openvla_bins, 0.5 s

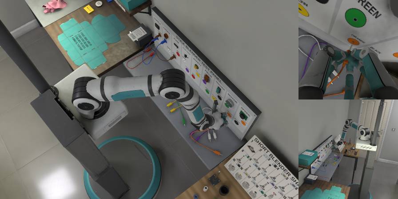R 413 110 1650, 65 -1 76, 32 91 -26, 7, tips 0 -11 141, 7 -3 139, 5 7 140, -4 13 143, -12 -9 143. Base. Camera 1692, -7 -45 -89

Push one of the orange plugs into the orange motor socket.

136 123 130 128 128 128 0 128 128 128 128 128 128 128 128 128 127 127 128 128 129 127 128 128 128
